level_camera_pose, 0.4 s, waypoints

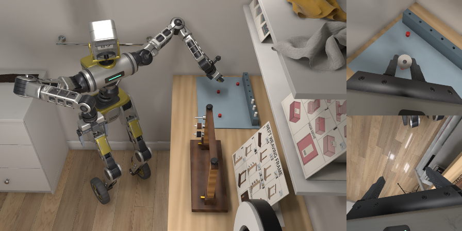R -365 1165 1098, 0 100 0, 79 0 61, 110. L 298 1318 1757, 55 76 36, 49 5 -87, 32. Base. Camera 1437, 0 68 73, 100 0 0
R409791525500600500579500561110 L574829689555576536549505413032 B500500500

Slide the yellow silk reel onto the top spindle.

L571816668578556527519520404022
